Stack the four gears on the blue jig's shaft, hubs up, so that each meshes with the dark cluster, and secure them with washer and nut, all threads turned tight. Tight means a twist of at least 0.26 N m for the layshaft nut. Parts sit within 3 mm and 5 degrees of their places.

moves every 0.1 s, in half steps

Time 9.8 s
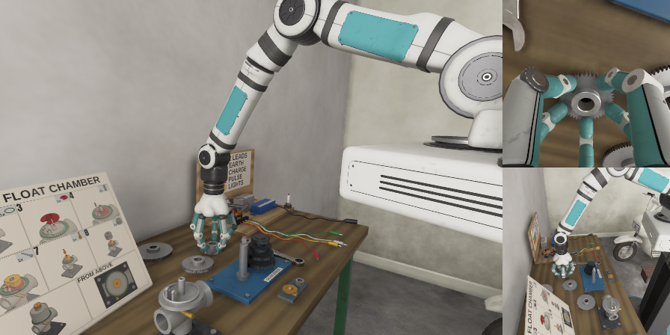C510 R476595455501600500406501467048t500468647i531490646m519526646r481526646l469490646e526450419

hold
Rt500504500i497501500m498498500r502498500l503501500
Rt500505500i496502500m497496500r503496500l504502500
Rt500505500i496502500l504502500
Rt500505500i495502500m497496500r503496500l505501500
Rt500505500i495501500m497496500r503496500l505501500
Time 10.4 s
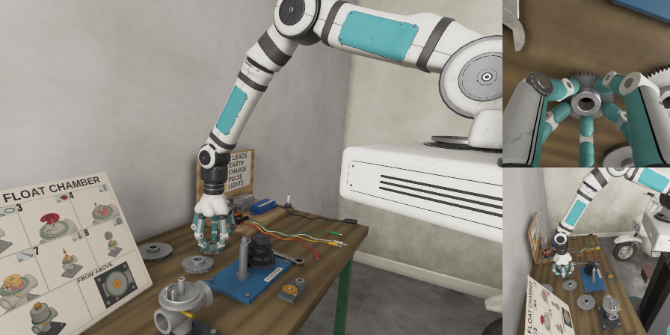C510 R476595455500600500406500467038t500474647i526492647m516522646r484522646l474492647e526450419

Rt500505500i495501500m497496500r503496500l505501500
Rt500506500i495501500m497496500r499500500l505502500
Rt500500499i495502500m500500499r499500500l500501500
Rt500506497i493502497m496494497r505493497l507503497
R502500499t500514492i483505489m488483489r513482489l519506489
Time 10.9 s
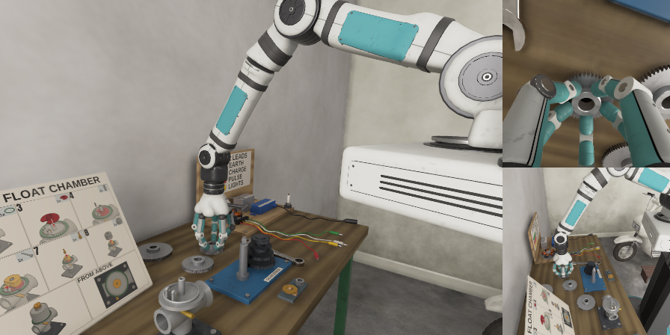C510 R476595455500600500406501467033t500477647i521493647m514520647r485521647l477493647e526450419

Rt500517491i479506487m486480487r515479486l524507486
Ri480507488r514480487l522506487
Rm487482488r514481488
hold
Rm486483488
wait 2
R503482501
R503466501
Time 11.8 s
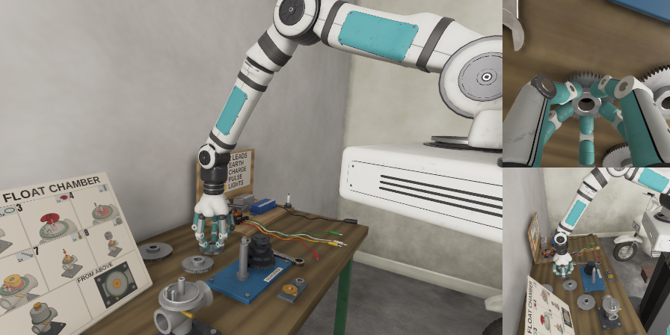C510 R476594455501600500406501467030t500478646i521493646m514519646r486520646l478493646e526450419

R505440497t500516491i480508487m485481487r514480486l523507487
R507418488t500519490i477509485m484479485r516477484l526508484
R513404470498502501500t500521489i474510483m482477483r517475482l528508482
R521404452t500521488i473510482m481476481r518474480l529509481
R529410435500502500500
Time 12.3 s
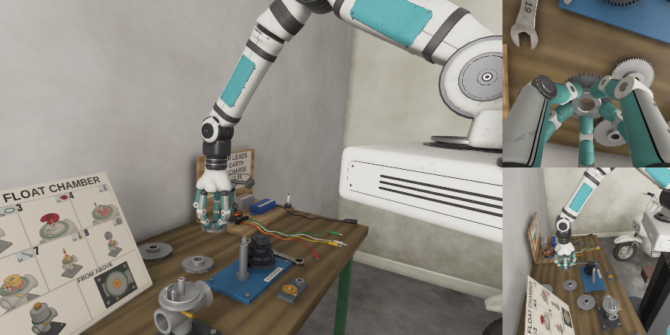C510 R479574449500600500405500468030t500479646i520493646m513519646r486520646l478493646e533433412

R533420423500502500500r519474480
R536434414
R537448408499502498500
R537468408
R537486415500502500500
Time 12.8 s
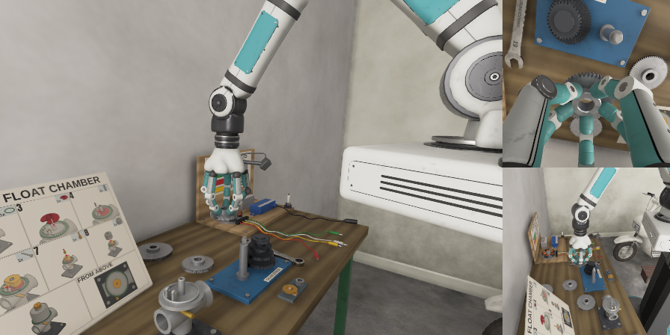C510 R487559427500600500405500469030t500479646i520493646m513519646r486520646l478493646e543416397

R529502435
R520508458
R510506479
hold
hold
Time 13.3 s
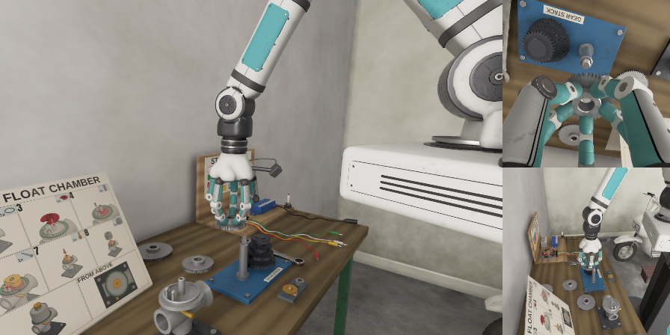C510 R491561417500600500405500470030t500479646i520493646m513519646r486520646l478493646e544413393

hold
R518504495t500518489i477509485m484479484r517477483l526508483
R532514491t500517491i479508487m485481486r516479485l524507486
R540522488t500515492i481508489m486482488r515480487l522507487
R537530487500498500500t500514493i482507490m487483489r514481488l521506489
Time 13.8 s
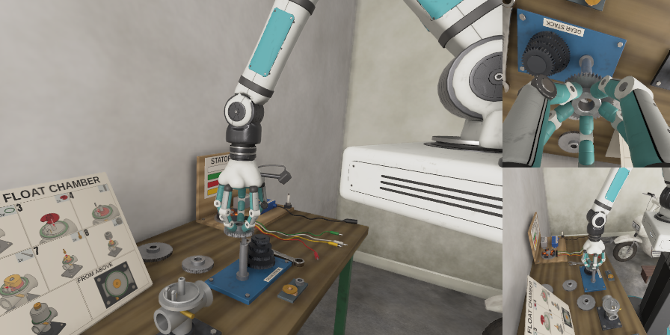C510 R497565415500600500405500470030t500478646i521494646m513519646r486520646l478493646e544413393

R525540491i483507490m487484489r513482488l520506489
R512546497t499513493
R504548499i484507491m488485490r513483489l519506490
R503550501t499513494
R503550501
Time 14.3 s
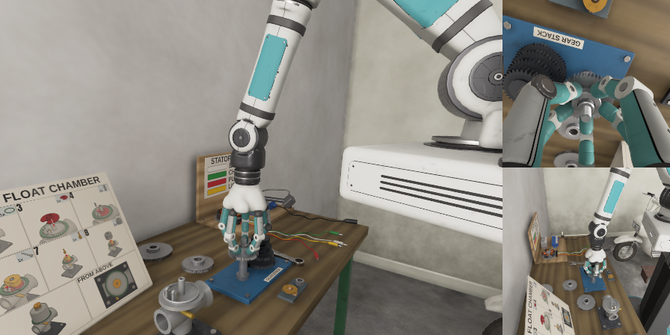C510 R499578414500600500405500469031t500478646i521494646m513519646r485520646l477493646e537421397

R503548501t499512494i485507491r512484490
R503544498
R503540498t499512494l518506490
R503528501t499512494m488486491
R503518501t499509496i489505494m491489494r510488493l514505493
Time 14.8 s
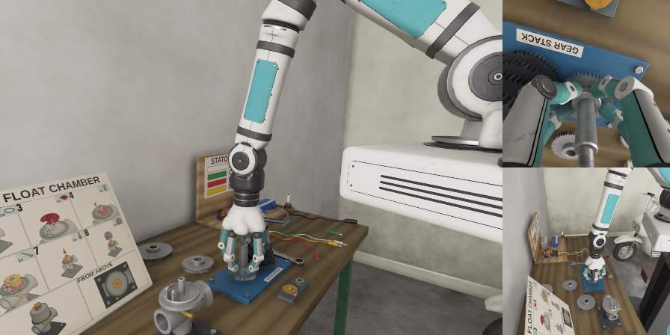C510 R499589414500600500405500469031t500478646i521494646m513520646r485520647l477493646e529430400

Rt500503499i496502498m497496498r503496498l505502498
Rt500499500i500499500m500500499r499500500l499500500
Rm500501500r499500500
Rt500499500i501500500r499500500l499500500
Rt500499500m500501500r500501500l499500500
Rt500497500i503500500m502502500r498503500l497499500
Rt500492500i507498500m504506500r496506500l493498500
Rt500490500i509497500m505507500r495507500l492497500
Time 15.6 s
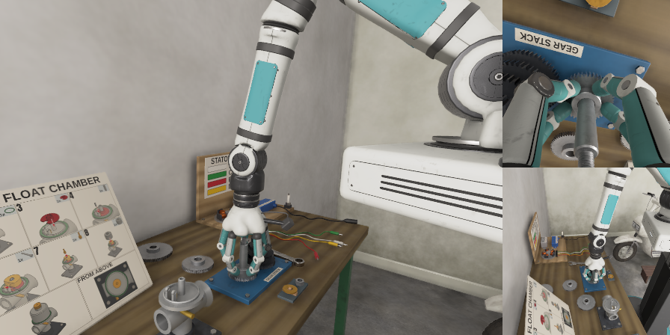C510 R499590414500600500405500469038t500474646i525492646m516522646r483523646l474492646e529430401

Rt500490500i509497500m505507500r495507500l492497500
Ri507498500m504505500
R503488498t500499500m503503500
R503468498t500503500i503499500
R503440501i498500500m499498500r501498500l502501500
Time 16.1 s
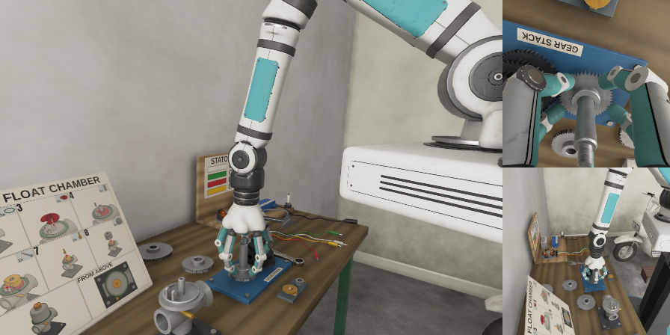C510 R499587414500600500405500469055t500466646i534489646m521529646r479530646l466489646e530428400

R504416499i496501500m498497500r503496500l503501500
R493404504m498496500l504501500
R478404514500498500500
R449428532
R423464546499498498500
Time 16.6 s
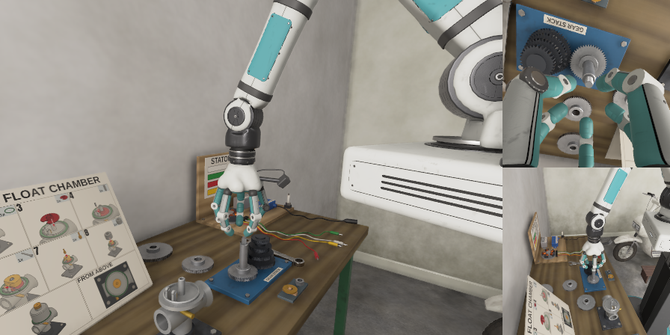C510 R494565417499600501405500468048t500468646i530490646m519526646r481526646l470490646e543415395

R408500554499498498500
R407522555
R423542546498498501500
R442562536
R467566522501498502500
